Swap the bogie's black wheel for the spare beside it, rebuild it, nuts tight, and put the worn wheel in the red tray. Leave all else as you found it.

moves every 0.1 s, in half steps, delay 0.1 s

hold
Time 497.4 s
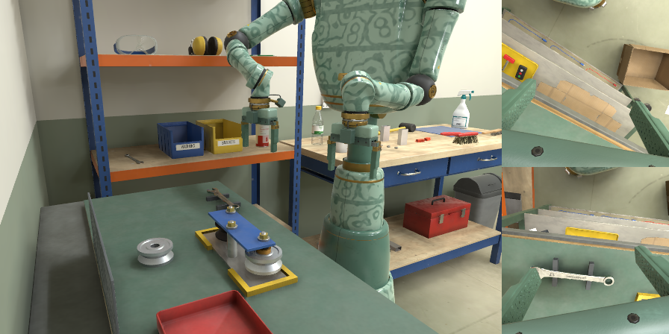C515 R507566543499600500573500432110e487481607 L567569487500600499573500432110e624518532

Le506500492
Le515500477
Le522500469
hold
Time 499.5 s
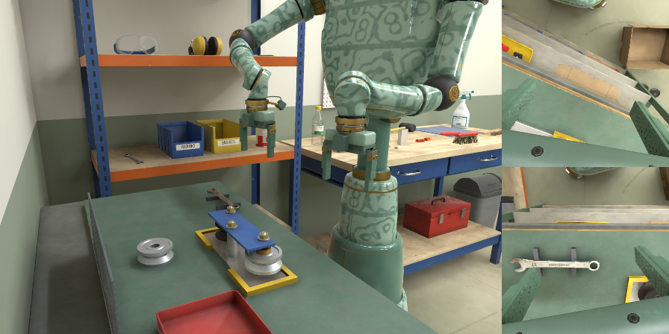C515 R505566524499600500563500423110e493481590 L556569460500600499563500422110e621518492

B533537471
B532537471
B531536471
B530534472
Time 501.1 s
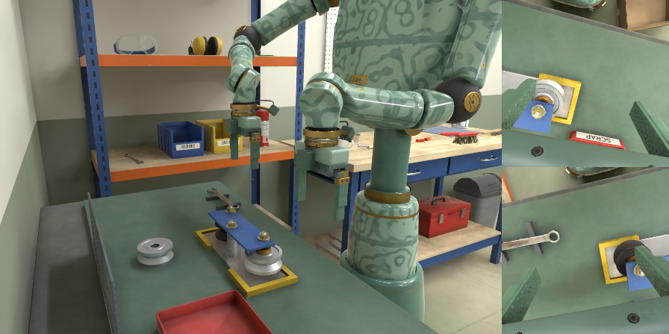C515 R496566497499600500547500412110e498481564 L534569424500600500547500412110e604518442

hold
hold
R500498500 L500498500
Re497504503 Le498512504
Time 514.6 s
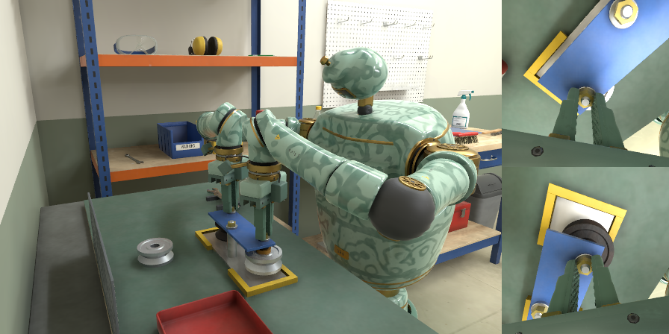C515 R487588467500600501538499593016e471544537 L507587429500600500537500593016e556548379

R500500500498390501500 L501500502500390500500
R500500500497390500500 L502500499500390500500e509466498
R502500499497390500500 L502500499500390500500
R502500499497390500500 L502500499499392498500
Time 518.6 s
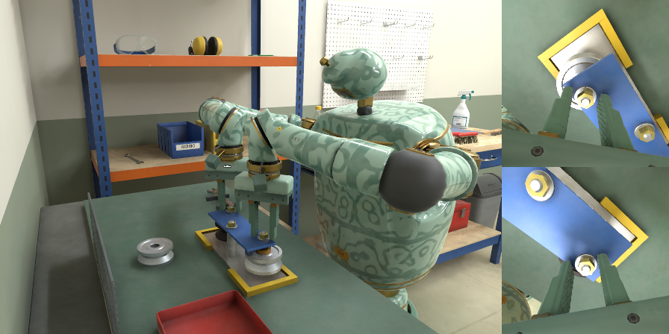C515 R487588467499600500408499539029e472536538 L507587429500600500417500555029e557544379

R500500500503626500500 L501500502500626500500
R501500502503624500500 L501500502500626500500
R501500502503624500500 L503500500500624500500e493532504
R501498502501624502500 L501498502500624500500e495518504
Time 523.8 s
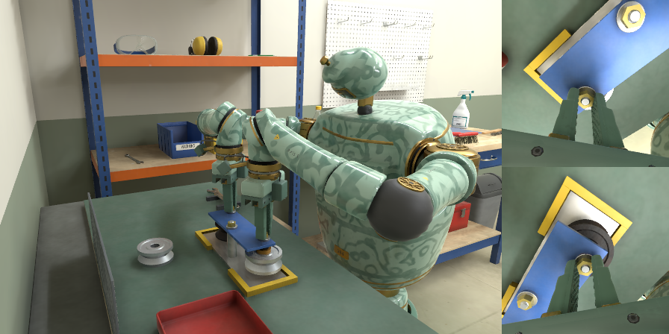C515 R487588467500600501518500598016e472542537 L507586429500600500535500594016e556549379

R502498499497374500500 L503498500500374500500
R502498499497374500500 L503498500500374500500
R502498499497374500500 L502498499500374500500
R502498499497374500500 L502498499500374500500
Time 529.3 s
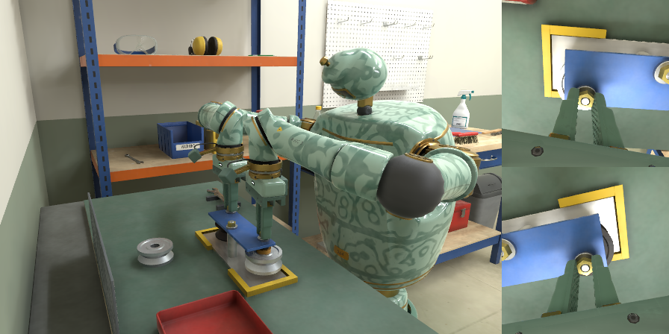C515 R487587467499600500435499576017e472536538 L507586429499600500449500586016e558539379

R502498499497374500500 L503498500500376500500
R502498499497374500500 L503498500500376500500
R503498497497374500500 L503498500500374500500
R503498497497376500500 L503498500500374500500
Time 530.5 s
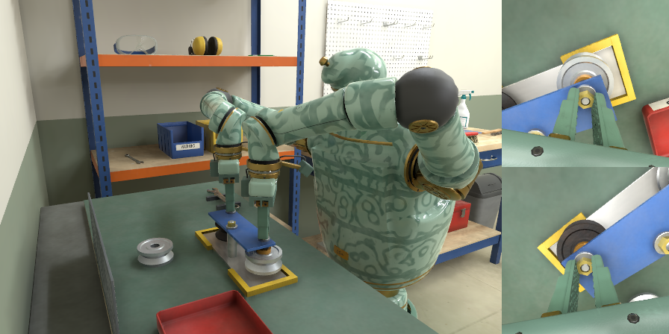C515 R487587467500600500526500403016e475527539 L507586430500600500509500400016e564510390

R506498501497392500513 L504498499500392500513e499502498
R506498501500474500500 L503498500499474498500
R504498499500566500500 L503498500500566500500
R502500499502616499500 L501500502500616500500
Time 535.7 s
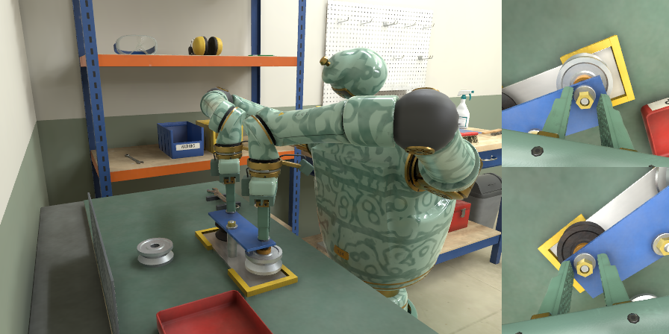C515 R487587467501600500482500402029e475528539 L507586430500600500465500406029e561524383

R500500500503624500500e494520499 L500500500500626500500
R501500502500626500500 L500500500500624500500
R501500502501626502500 L501500502500624500500
R501500502503626500500 L501500502500624500500
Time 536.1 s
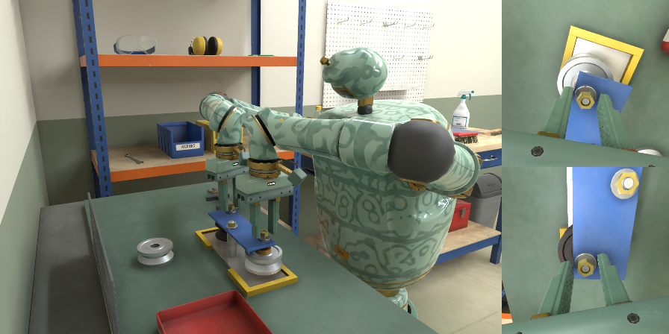C515 R487587467500600499412500453029e474532539 L507585429500600500405500469029e559534380

R500498500502626499500 L501500502500626500500
R500498500500624500500 L500500500500626500500
R501498502501624502500 L501500502500624500500
R501500502503626500500 L501500502500624500500e487554500
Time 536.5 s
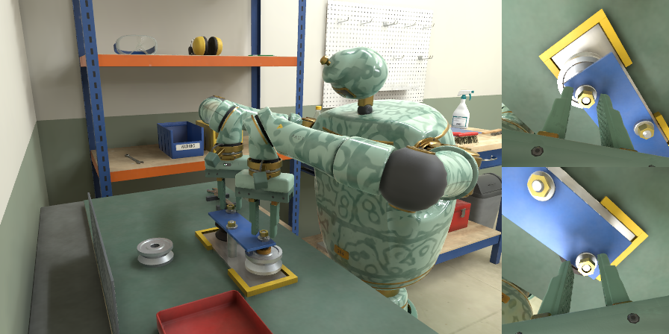C515 R487587467500600499408500539029e473535539 L507586429500600500417500555029e557544379

R500500500503626500500 L501500502500624500500
R500500500502624499500 L501500502500624500500
R501498502500624500500 L501498502500624500500e494524505
R503500503503626500500 L501498502500626500500e498508501
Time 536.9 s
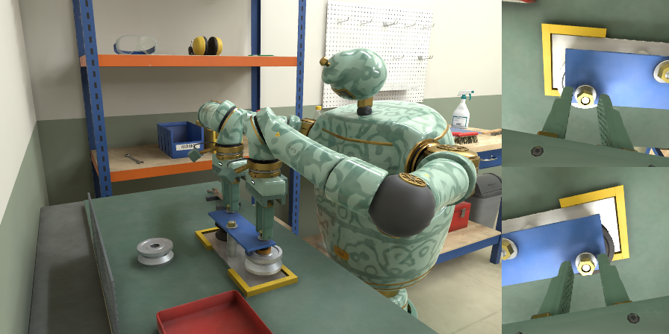C515 R487587467500600500473500596029e472539538 L507586429500600500491500600029e555552380

R501500502503610500471 L501498502500608500471e500494500
R500500500500526500500 L500500500500526500500
R500498500498434501500 L502500499500434500500
R500498500498384501500 L501500502500384500500
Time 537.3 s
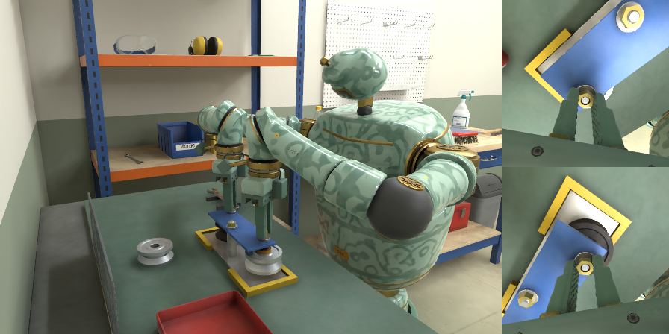C515 R487587467499600500518500598017e472540538 L507586429500600500534500594016e556549379

R502498499500374500500 L503500500500374500500
R502498499497374500500 L503500500500374500500
R502498499497374500500 L503500500500374500500
R502498499497374500500 L503500500499374498500
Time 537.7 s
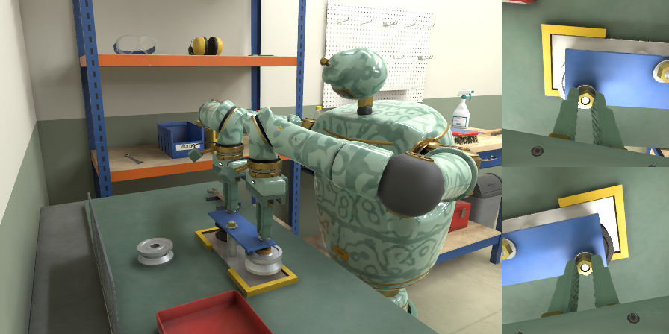C515 R487587467499600500435500576016e473535539 L507586430499600500449499586016e558538379

R502498499497374500500 L503500500499374498500
R503498497497374500500 L503500500500374500500
R503498497497374500500 L503500500500376500500
R503498497497374500500 L503498500499376498500
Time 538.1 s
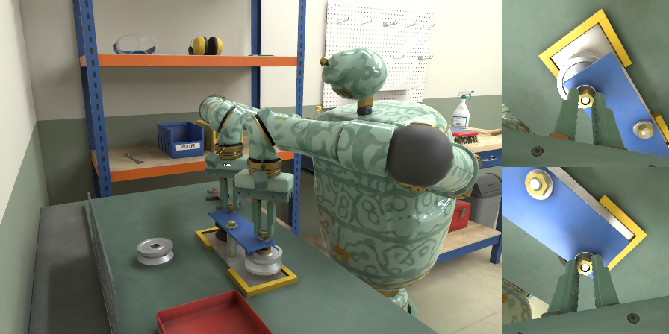C515 R487587467499600500400499496016e474531539 L507585430499600500401499513016e561528381

R503498497497376500500 L503498500499374498500
R504498499496374498500 L503498500500374500500
R506498498496374498500 L503498500500376500500
R506498498497374500500 L504498499500376500500
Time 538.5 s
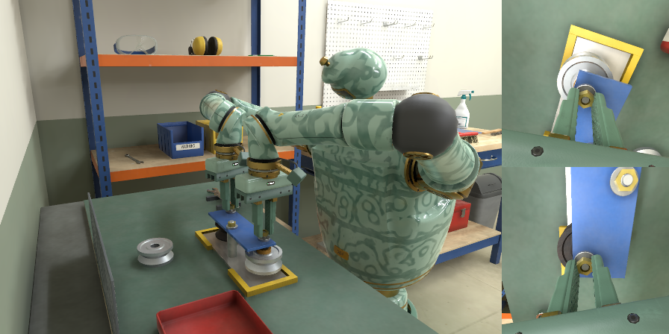C515 R487587467500600500441500419016e475529539 L507585430500600500428500431016e562518385

R506498498497374500500 L504498499500374500500
R506498498497374500500 L503498497499374498500
R506498498497374500500 L503498497499376498500e503470523
R506498498497374500500 L504498499498376501500e502488509
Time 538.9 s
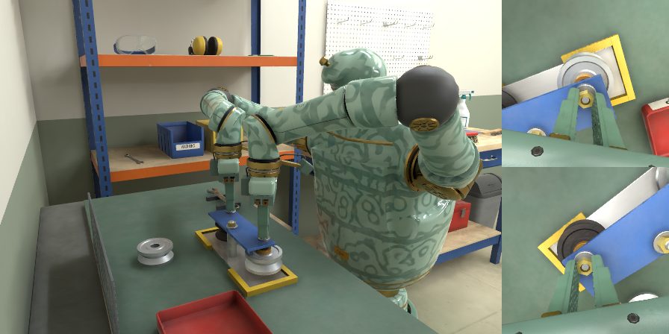C515 R487587467500600500526500403016e475526539 L507585430500600500509500400016e564510391

R506498498499392498513 L504498499498392501513e498500501
R506498501500474500500 L503498500500474500500
R503498500500564500500 L503498500500566500500
R500498500502614499500 L500500500500616500500
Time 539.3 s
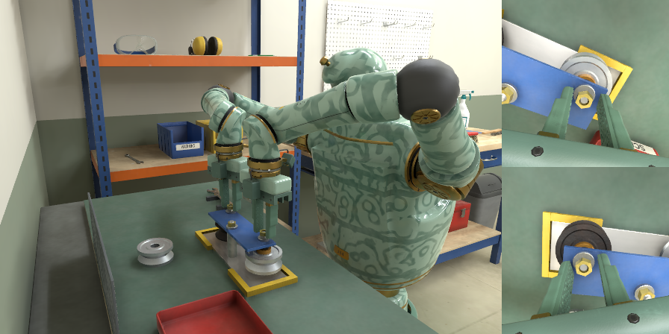C515 R488587467500600500565500424029e476526539 L507585430500600500551500414029e564513388

R500500500502626499500 L500500500499626498500
R501500502503626500500 L500500500499626498500
R501498502503610500471 L501500502500608500471
R501498502500526500500 L501500502500524500500
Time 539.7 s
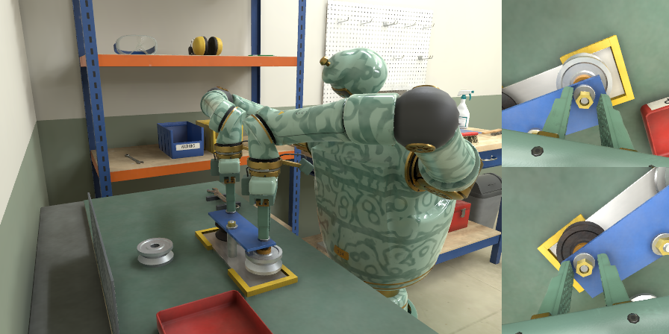C515 R487587467500600500483500401029e475527539 L507585429500600500465500406029e561523383

R501500502497434500500 L501500502500434500500
R503500500497384500500 L501500502500386500500
R502500499498376501500 L502498499500376500500
R502500499498376501500 L502498499500374500500
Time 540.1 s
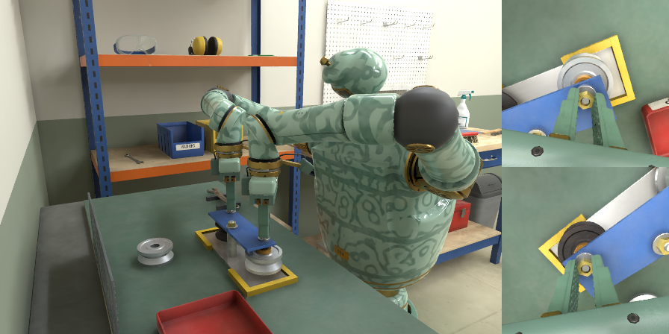C515 R487586467501600500526500403016e476526539 L507585430500600500509500400016e563516387

R502500499497382500500 L502498499498382501500
R502496499497424500500 L500494500498424501500
R503492497500470500500 L502492499
R503492497500494500500 L502494499500496500500
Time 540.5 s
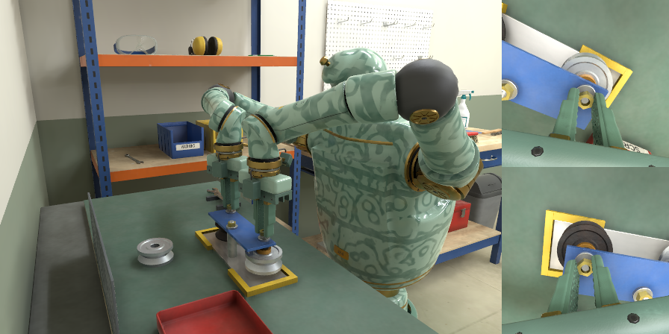C515 R487586467501600500580500440016e476524539 L507585430500600500569499428016e564509391

hold
hold
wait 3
L503498497
L502498496
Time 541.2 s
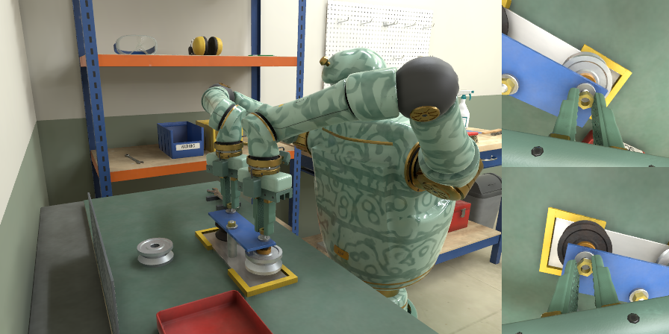C515 R487586467501600501581500441016e476524539 L507584430501600500569499428016e564509391

hold
hold
R508476504500506500500 L514480499500510500500
R520458515500512500500 L528468500500524500500
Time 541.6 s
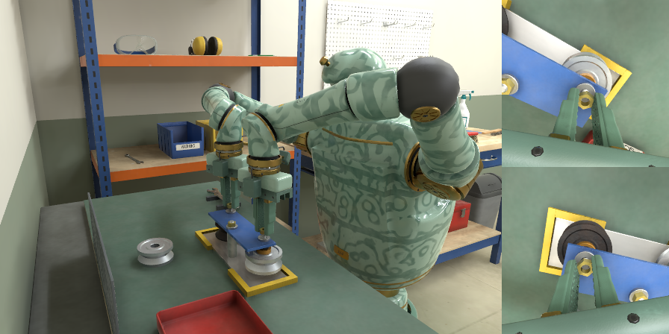C515 R487584467501600501580500440016e477523539 L508583429501600500567500426016e565509390

R542478535500530500500 L556490506500552500500
R557518557500548500500 L576528510500576500500
R557554560502556499500 L579558511500588500500
R552574553502558499500 L573570510502588499500
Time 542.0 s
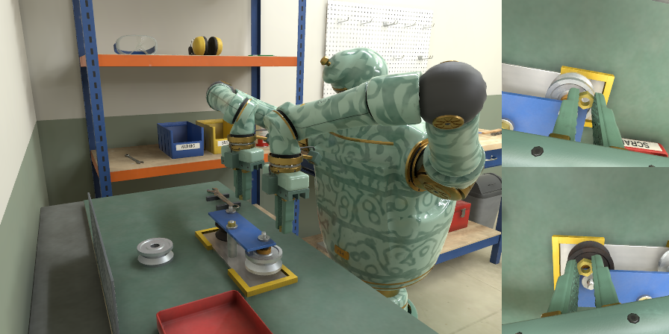C515 R497586477500600500560500420016e476525547 L521587431500600500526500403016e571514382

R549582548503556500500 L569572508500586497500
R544578544502552499500 L562568509499578498500
R530568530502536499500 L542560507500552500500
R515558516500520500500 L521552504500524500500
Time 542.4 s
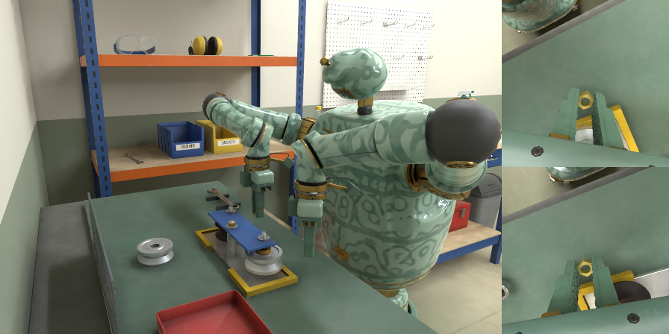C515 R506602485501600500529500404016e473534549 L533601433500600500473500404016e571526375

R507542505 L507538499500508500500
R501526502 L503524500
R501512502 L501512502
hold
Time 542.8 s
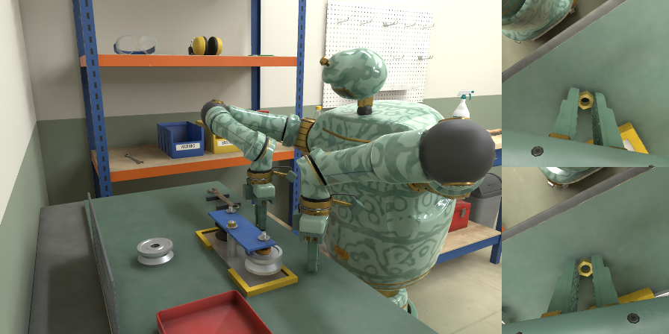C515 R507608486500600500526500403016e472538549 L534607433500600500470500405016e570530375

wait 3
L500502500
hold
hold
R500504500500500500513 L500504500500500500513
hold
R500502500 L500502500
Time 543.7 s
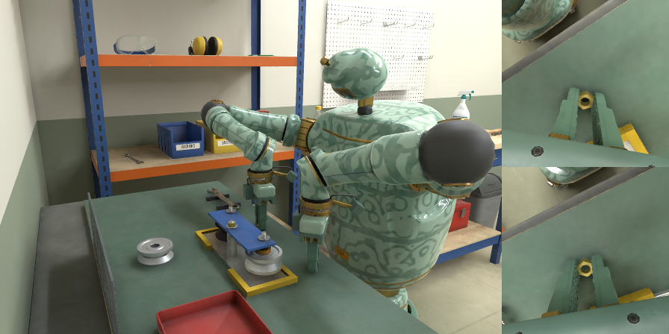C515 R507608486500600500526500403030e472538548 L534607433500600500470500405029e570530375

hold
R500486500 L500486500
R500462500 L500460500
R497438497 L492436499500512500500
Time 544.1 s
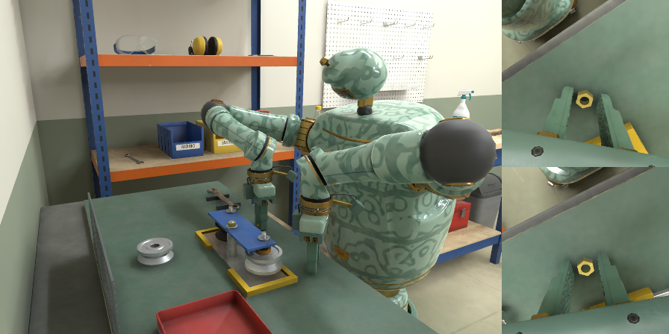C515 R506605486500600500526500403029e472536549 L534604433500600500470500405029e571528375

R492430491500496500500 L479426499500534500500
R479428478500492500504 L462428498500558500505
R465426464499486498500 L447432495500582500500
R449432451499482498507 L434442492499596498507
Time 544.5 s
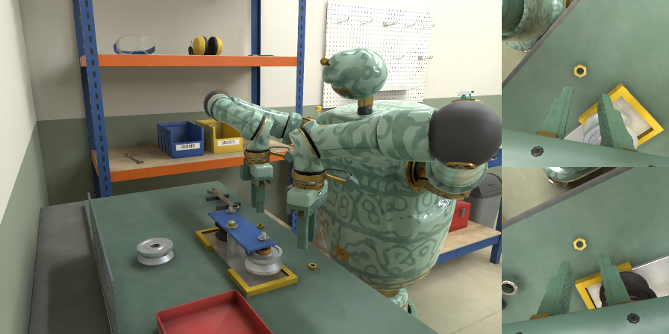C515 R502590482501600500531500405033e474528549 L527589432500600500436500423034e572523376

R441446440500482500500 L426454491499600498500
R439466439500484500503 L423468491500596500503
R445484442500486500500 L423480491501590502500
R459496459498490501500 L441490494501566502500
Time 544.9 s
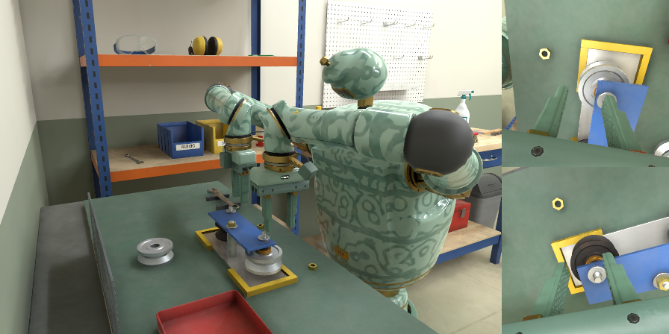C515 R490582469501600500542500409041e476524541 L511581430500600500402500481040e563529379

R479502481498494501500 L470498498498534501500
L494500499
hold
hold
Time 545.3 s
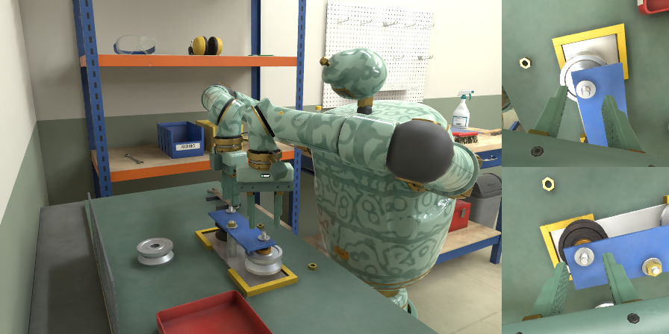C515 R488582467501600500545500410041e476524539 L507581429500600500400500496040e560530381

R500514503 L500514503
R498526504 L501528504
R500532503 L503532503
R501528502 L503528500
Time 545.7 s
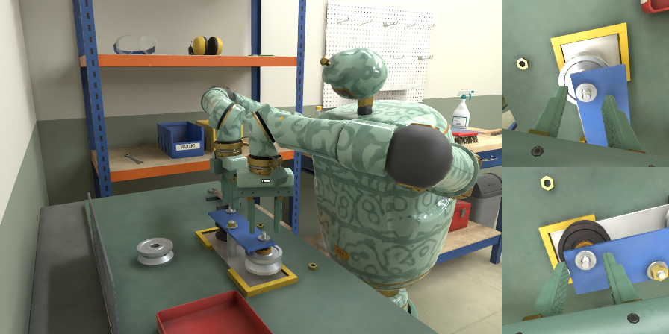C515 R487587467501600500545499410041e475526539 L507586430500600500400500495040e559533380

R501518502 L501516502
R501506502 L501506502
hold
hold
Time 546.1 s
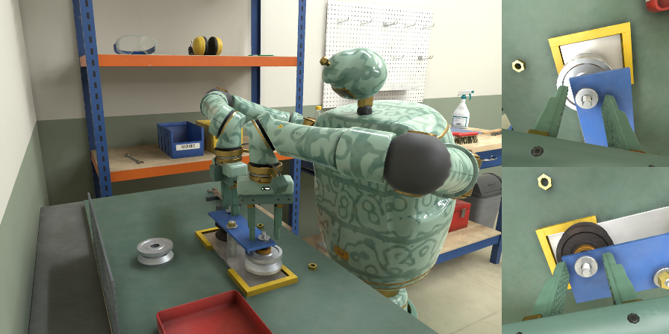C515 R487589467501600500544499410041e475528539 L507588430500600500400500495040e559535380

R500498500500500500460 L500498500500500500460
hold
hold
L503500500
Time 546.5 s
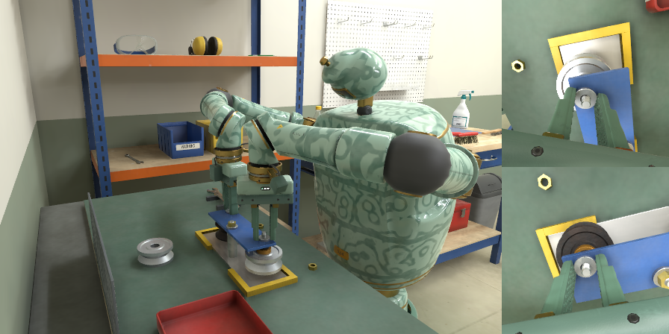C515 R487589467501600500544499410025e475527539 L507588430500600500400500495023e559535380

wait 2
R501472502 L503474500
R504448505 L509452498500504500500
R513450528501504502500 L532456492500526500500
R523476553501508502500 L561484483500554500500
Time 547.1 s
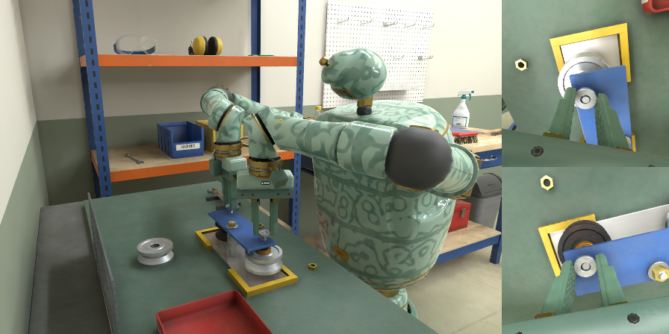C515 R487583468501600500544499410025e476523542 L508582429500600500400500498023e562531379

R530512571500510500500 L578518478502574499500
R532540580500512500500 L581542475502584499500
R530562581502514499500 L581558475499588498500
R531568576503514500500 L579564477499586498500
